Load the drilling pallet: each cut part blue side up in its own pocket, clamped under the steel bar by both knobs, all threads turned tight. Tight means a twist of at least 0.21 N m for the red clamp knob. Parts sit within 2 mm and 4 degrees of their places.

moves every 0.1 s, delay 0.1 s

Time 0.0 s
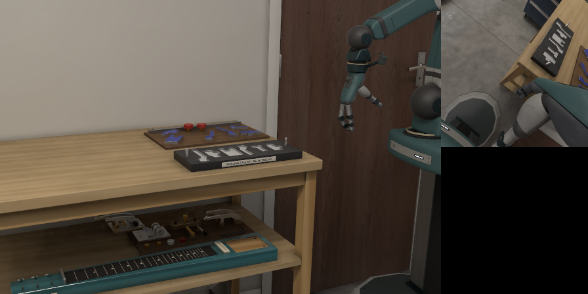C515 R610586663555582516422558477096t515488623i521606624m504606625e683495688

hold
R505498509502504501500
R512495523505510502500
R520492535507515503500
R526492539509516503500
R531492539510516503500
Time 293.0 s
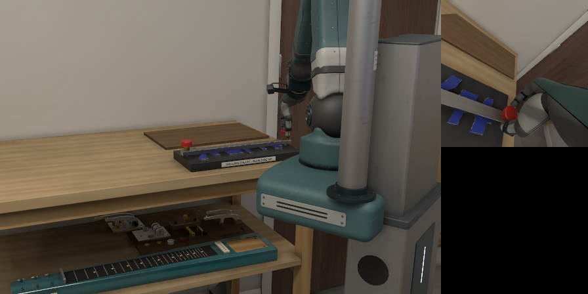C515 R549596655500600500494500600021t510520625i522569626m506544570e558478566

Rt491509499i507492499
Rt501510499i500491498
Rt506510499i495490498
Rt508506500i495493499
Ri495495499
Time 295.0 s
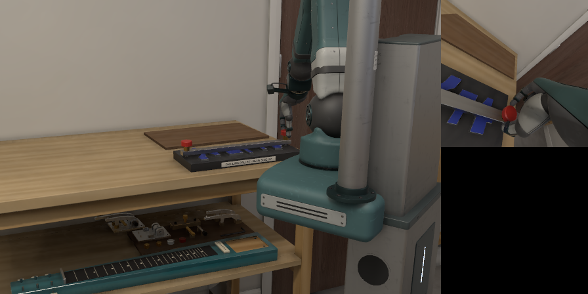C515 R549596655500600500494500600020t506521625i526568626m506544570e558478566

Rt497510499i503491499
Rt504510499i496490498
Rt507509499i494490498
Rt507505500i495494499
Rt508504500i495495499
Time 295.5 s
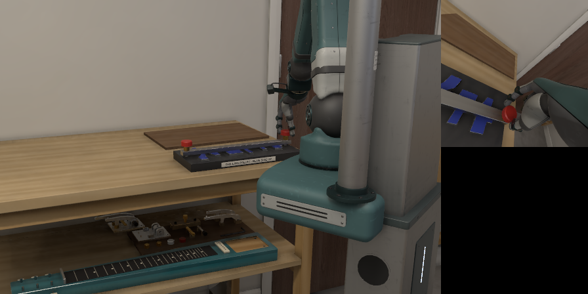C515 R549596655500600500494500600005t500531624i531559625m506544570e558478566

Rt509503500i494496498
Rt511503499i493496497
Rt512503499i492496498
Rt513505499i491496498
Rt513506499i492494498
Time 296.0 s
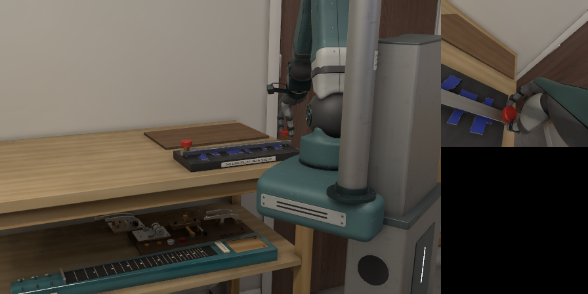C515 R549596655500600500494500600013t506526624i524563626m506544570e558478566

Rt512508498i494493498
Rt510509498i497493498
Rt506500500i498502500
Rt504497500i498505500
Rt502496500i499505500
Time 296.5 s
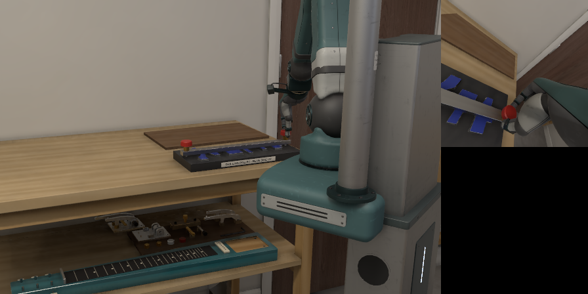C515 R549596654500600500494500600017t516523625i515566626m506544570e558478566

Rt495498500i505503500
Rt486501500i513498500
Rt481506500i517493500
Rt485509499i513492499
Rt494509499i506492499
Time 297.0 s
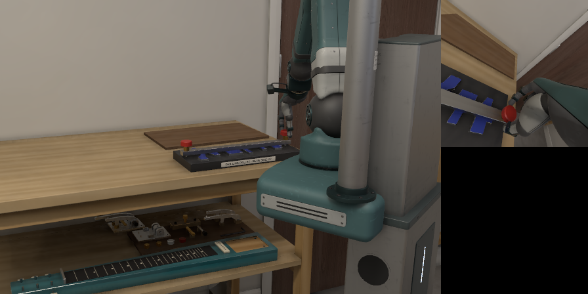C515 R549596655500600500494500600017t502523625i529566626m506544570e558478566

Rt502510500i499491499
Rt506509500i495491499
Rt507506500
Rt507504499i495494498
Rt508503500i494495498
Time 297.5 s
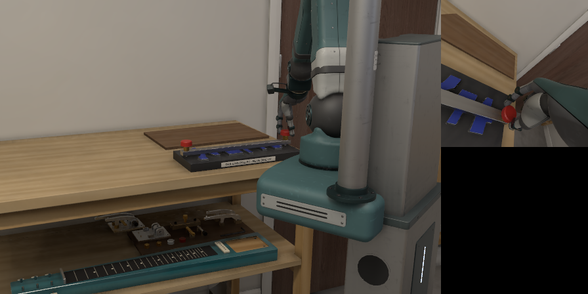C515 R549596655500600500494500600005t501531625i531559626m506544570e558478566

Rt509503499i493496497
Rt511503499i492497497
Rt513504499i492496498
Rt514505499i492495498
Rt513507498i493494498
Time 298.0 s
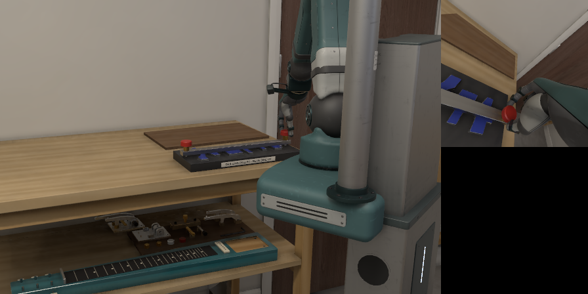C515 R549596655500600500494500600013t507525624i522564625m506544570e558478566

R500500500t511508498
Rt507500500i497501500
Rt505498500i498503500
Rt504496500i499505500
Rt498497500i502503500
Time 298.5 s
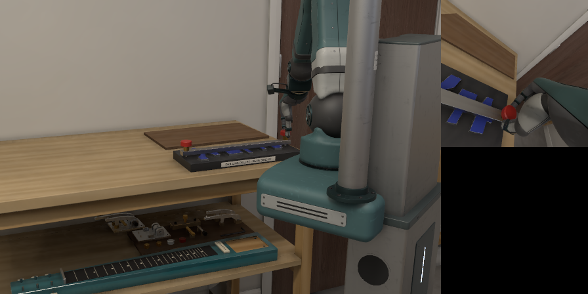C515 R549596654500600500494500600019t517522625i515567625m506544570e558478566

Rt490500500i510501500
Rt483505500i516496500
R501500500t482508500i516493500
Rt489509500i509492500
Rt498510499i501491499
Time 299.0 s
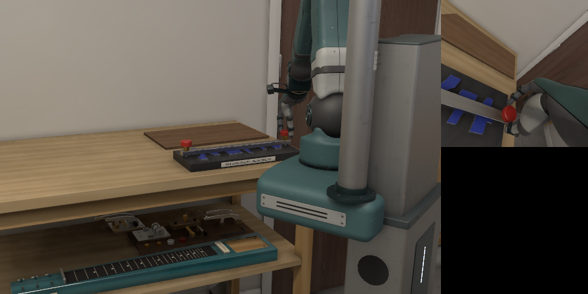C515 R549596655500600500494500600015t500524625i532565626m506544570e558479566

Rt506510499i496490498
Rt507509499i494491498
Rt507503500i495494499
Rt508503500i495495498
Rt509502500i494496498
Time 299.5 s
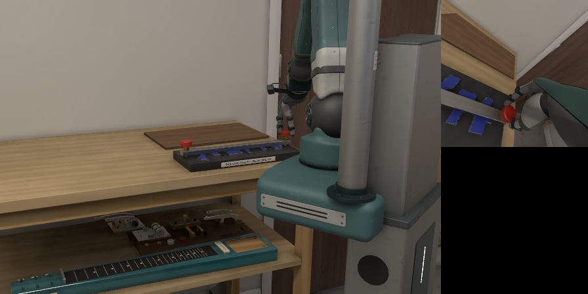C515 R550596655500600500494500600005t501531624i530559626m506544570e558479566

Rt511502499i493496497
Rt512503499i492496498
R500500500t513504499i491496498
Rt513506499i492494498
Rt512508498i494494498
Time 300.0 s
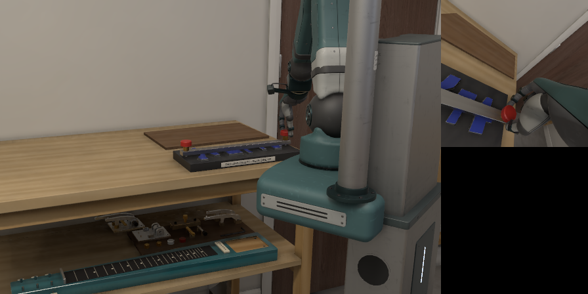C515 R550596655500600500494500600014t508525625i520564625m506544570e558479567

Rt510509498
Rt506499500i498503500
Rt505496500i499506500
Rt502496500i500505500
Rt494498500i507503500
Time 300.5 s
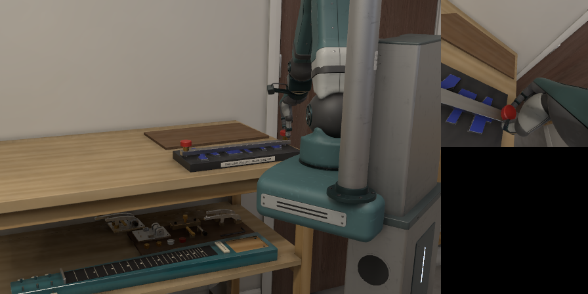C515 R549596654500600500494500600020t517521625i515568625m506544570e558479567

R500500500t485503500i514498500
Rt482507500i517493500
Rt487509500i512492500
R501500500t495509499i504491499
Rt503510500i497491499
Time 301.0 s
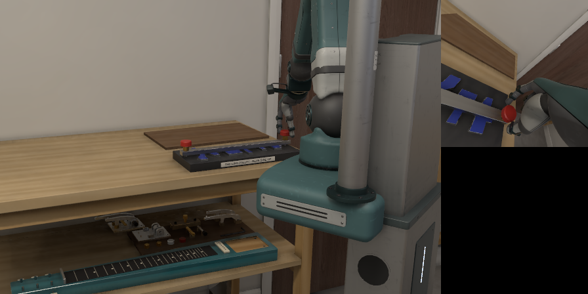C515 R549596655500600500494500600010t498528625i533562625m506544570e558479567

Rt507510499i495490498
Rt507505500i495493499
Rt507504499i495494498
Rt508503500i494495498
Rt510502499i493496497
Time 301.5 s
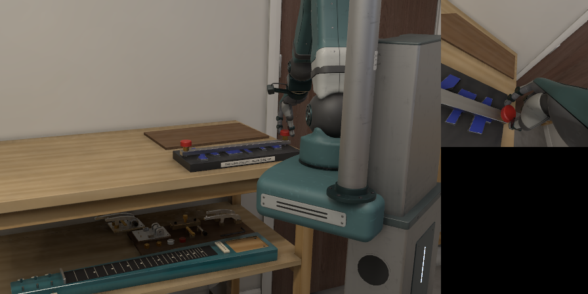C515 R550596655500600500494500600006t501531624i531560626m506544570e558479567

Rt512502499i492496498
Rt513503499i491496498
R500500500t513505499i491495498
Rt513507499i493494498
R500499500
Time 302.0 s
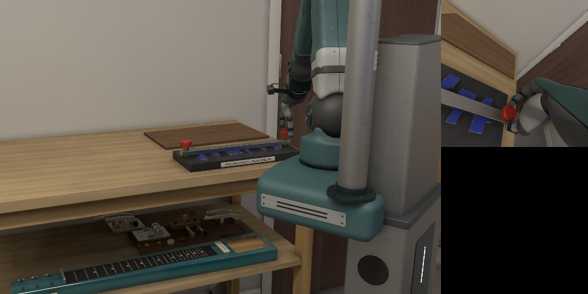C515 R549596655500600500494500600014t507525624i519564625m506544570e558479567

Rt510499500i497501500
Rt508496500i498504500
Rt506496500i498505500
Rt498498500i504504500
Rt488501500i511500500
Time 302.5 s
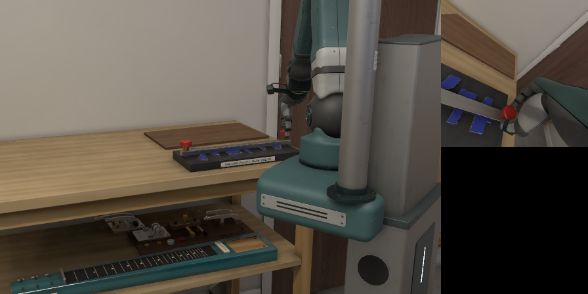C515 R549596655500600500494500600021t517520625i515569625m506544570e558479566

Rt482506500i517495500
Rt483508500i514492500
Rt491509499i507492499
Rt501510500i500491499
Rt506510499i495490498
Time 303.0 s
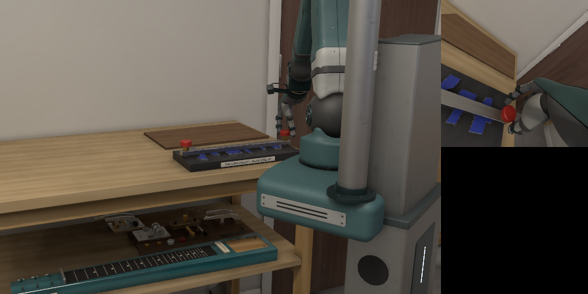C515 R549596655500600500494500600010t498528625i533562625m506544570e558479567

Rt508506500
Rt507504500i495494499
Rt508503499i495495498
Rt509503499i493496498
Rt511503499i492496497
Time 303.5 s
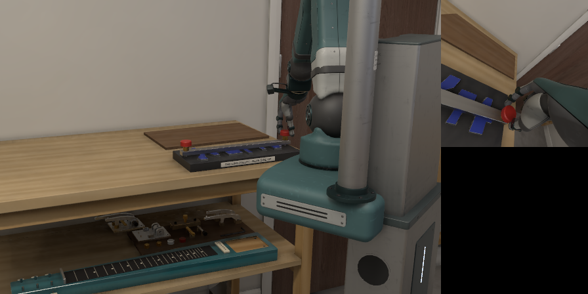C515 R549596655500600500494500600006t501530624i529560625m506544570e558479567

Rt513503500i491497498
R502500500t515503500i491496498
R501500499t516504499i492495498
Rt516504499
Rt515497501i497502500
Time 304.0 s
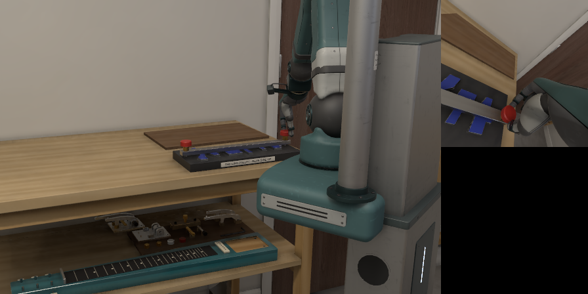C515 R550596655500600500494500600011t505527623i516564625m506544570e558479567

Rt514494501i499504500
Rt512493501i499506500
Rt502496500i501504500
R501500501500500500500t492499500i508501500
R501500500t484504500i515497500
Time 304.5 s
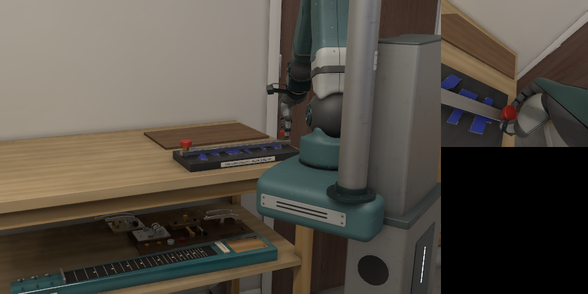C515 R549596655500600500494500600022t515520624i517569625m506544570e558479567

Rt482508500i517493500
Rt488509500i511492500
Rt497509500i503491500
Rt504510500i496490499
Rt507509499i494491498
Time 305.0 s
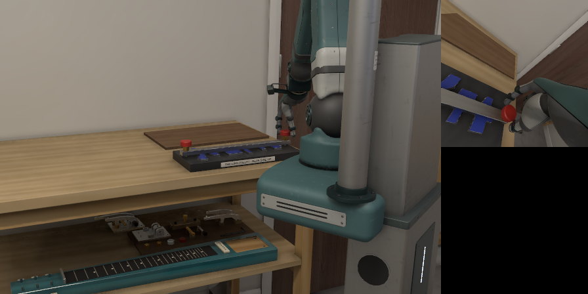C515 R549596655500600500494500600006t500531625i533559625m506544570e558479567

Rt507505500
Rt507504500i495494498
Rt508503500i494495498
Rt509503500i493496498
Rt511502499i492496497
Rt513502499i492496497
Rt514503499i492495498
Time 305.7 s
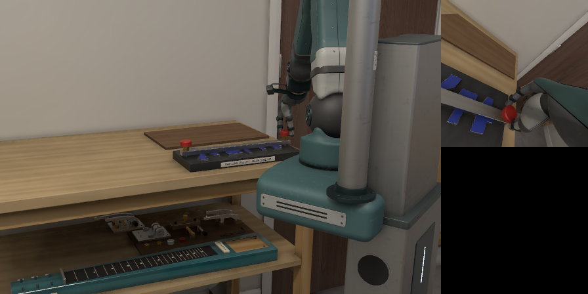C515 R549597655500600500494500600008t502529624i525562625m506544570e558479567

Rt514504499i494494498
R500499499t514504500i496494499
Rt511502500i498496498
Rt511497501i499501500
Rt510493501i500505500
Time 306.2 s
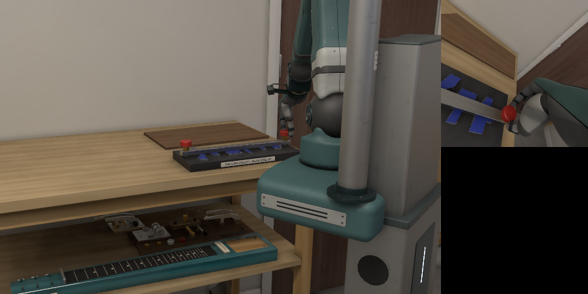C515 R549597655500600501494499600012t505527623i518564625m506544570e558479567

Ri500505500
Rt504497500i499503500
Rt502498500i498502500
Rt502499500
R501500500t499500500i501500500
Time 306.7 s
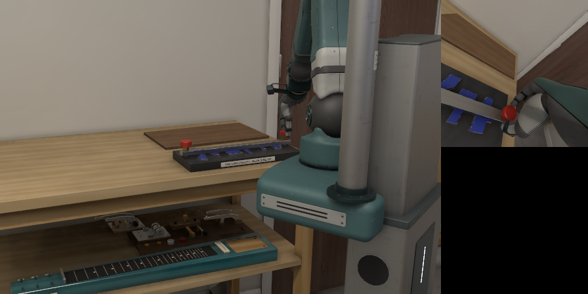C515 R549596654500600500494500600022t516520624i516570625m506544570e558479567

Rt500501500i500501500m500500502
Ri499502500m500500504
Rt500502500i498502500
R499499500500498499500t500499500i499504500
R497499500501493495500i499503500
